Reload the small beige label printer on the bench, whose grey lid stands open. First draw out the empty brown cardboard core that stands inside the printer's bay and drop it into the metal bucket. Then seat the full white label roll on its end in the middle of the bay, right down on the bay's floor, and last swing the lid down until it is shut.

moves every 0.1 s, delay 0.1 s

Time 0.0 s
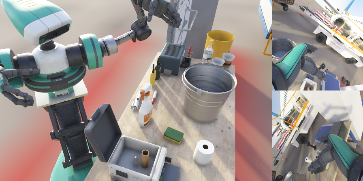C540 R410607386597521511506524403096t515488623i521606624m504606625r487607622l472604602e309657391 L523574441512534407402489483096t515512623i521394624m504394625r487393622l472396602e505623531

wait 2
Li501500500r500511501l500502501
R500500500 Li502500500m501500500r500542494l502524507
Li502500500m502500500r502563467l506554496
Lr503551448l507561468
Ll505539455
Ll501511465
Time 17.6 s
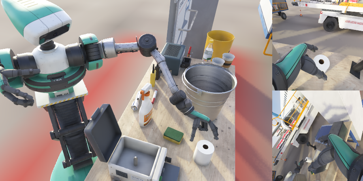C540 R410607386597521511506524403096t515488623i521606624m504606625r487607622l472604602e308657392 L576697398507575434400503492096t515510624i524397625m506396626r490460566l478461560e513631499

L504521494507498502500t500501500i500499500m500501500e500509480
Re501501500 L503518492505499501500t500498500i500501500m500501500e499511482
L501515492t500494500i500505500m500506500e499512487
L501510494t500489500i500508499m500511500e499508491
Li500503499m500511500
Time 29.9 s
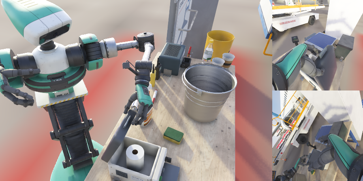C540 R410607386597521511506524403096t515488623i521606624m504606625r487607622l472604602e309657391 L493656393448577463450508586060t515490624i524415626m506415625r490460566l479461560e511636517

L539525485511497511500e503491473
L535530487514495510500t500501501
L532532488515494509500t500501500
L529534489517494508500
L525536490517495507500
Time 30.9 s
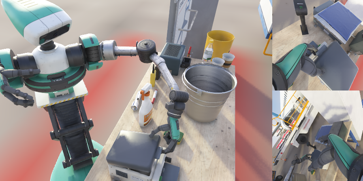C540 R410607385597521511506524403096t515488623i521606624m504606625r487607622l472604602e309657391 L519687383430571492446454571062t515491624i524415626m506415625r490460566l479461560e511632486

L511510496499500491500
L512506496499500487500
L511506496499500487500
L509507496499500489500
L506510498500500493500
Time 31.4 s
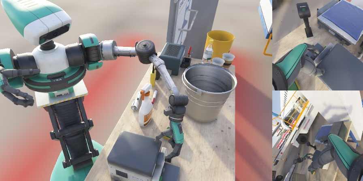C540 R410607386597521511506524403096t515488623i521606624m504606625r487607622l472604602e309657392 L525692381442581492440464571062t515491624i524415626m506415625r490460566l479461560e510631482

L504511499
L502512500500500499500
L500513500t498497500
L498512501t496495500
Lt494493500
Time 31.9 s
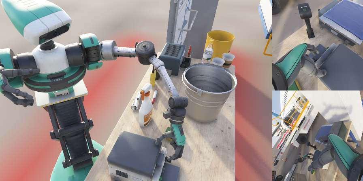C540 R409607386597521511506524403096t515488623i521606624m504606625r487607622l472604602e309657392 L527695381445583491438467571068t520497624i524415626m506415625r490460566l479461560e510632481

Lt493491500
L499506500
Lt495491500
L500503500t494490501
L500497501
L500485503499499499500t493497501i500493500m500493500
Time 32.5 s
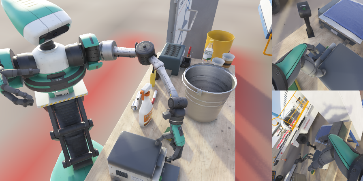C540 R409607386597521511506524403096t515488623i521606624m504606625r487607622l472604602e309657392 L527696381445583492438466571065t517495624i524415626m506415625r490460566l479461560e510633481

L502469506497498501500t494506500i500488499m500488500
L503454512495497502500t500517499i500487500m500484500
L504448520494496504500t504519498i500487499m500485500
L504448524492494505500e504491536
L505453524492493506500i500495499
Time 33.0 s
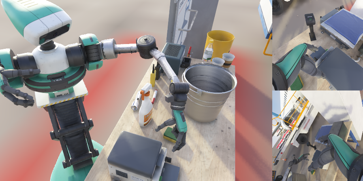C540 R410607385597521511506524403096t515488623i521606624m504606625r487607622l472604602e309657391 L528677386443581484436469570096t513508624i524397625m507396625r490460566l479461560e511629490

L504462520492494505500
L503474513494496504500
L502486506497497503500
L501494502
hold
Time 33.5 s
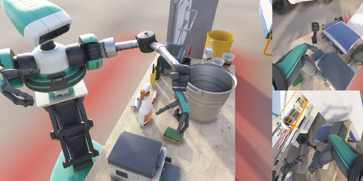C540 R410607386597521511506524403096t515488623i521606624m504606625r487607622l472604602e309657392 L530663393440574470432472567096t515512623i524395625m507394625r490460566l479461560e512628504

hold
hold
hold
hold
hold
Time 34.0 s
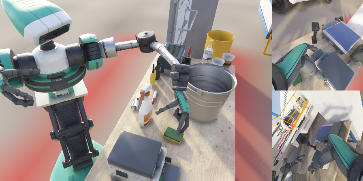C540 R410607386597521511506524403096t515488623i521606624m504606625r487607622l472604602e309657391 L530663393440574471432471567096t515512623i524395625m507394625r490460566l479461560e512628504

hold
hold
hold
